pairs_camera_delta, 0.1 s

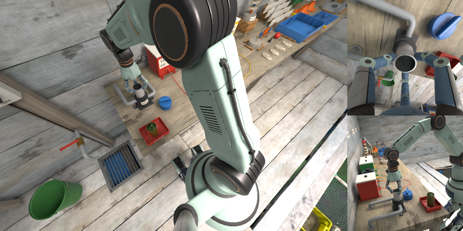R -198 -157 630, 2 46 89, 42 80 -42, 44, tips 0 -30 146, 27 15 146, -26 15 146. Base. Camera 645, 0 -46 -89

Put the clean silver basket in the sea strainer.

position x=+0 y=+11 z=+22 rotation rx=+0.0 ry=+0.0 rz=+0.0 grip=-15 thumb thumb_x=+0 thumb_y=+16 thumb_z=-6 index index_x=-20 index_y=-11 index_z=-9 middle middle_x=+20 middle_y=-12 middle_z=-9 | base forward=+0 left=+0 turn_left=+0.0
